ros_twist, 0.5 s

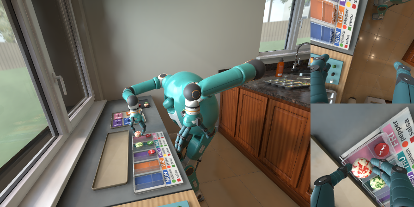R 420 52 67, -2 2 -100, -73 68 3, 44, tips 0 -32 145, 12 27 146, -12 31 147. L 252 483 192, -1 2 -100, -100 -5 1, 126, tips 0 83 141, 12 -82 142, -12 -82 142. Base. Camera 582 982 604, -29 -89 -34, -93 34 -9

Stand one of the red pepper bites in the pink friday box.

right_twist: {linear: {x: -0.001, y: 0.000, z: -0.046}, angular: {x: 0.00, y: 0.00, z: 0.00}}
right_gripper: {position: 0.029}
right_thumb: {thumb_x: 0.000, thumb_y: 0.000, thumb_z: 0.000}
right_index: {index_x: 0.000, index_y: 0.000, index_z: 0.000}
right_middle: {middle_x: 0.000, middle_y: 0.000, middle_z: 0.000}
left_twist: {linear: {x: 0.000, y: 0.000, z: 0.000}, angular: {x: 0.00, y: 0.00, z: 0.00}}
left_gripper: {position: 0.126}
left_thumb: {thumb_x: 0.000, thumb_y: 0.000, thumb_z: 0.000}
left_index: {index_x: 0.000, index_y: 0.000, index_z: 0.000}
left_middle: {middle_x: 0.000, middle_y: 0.000, middle_z: 0.000}
cmd_vel: {linear: {x: 0.000, y: 0.000}, angular: {z: 0.000}}
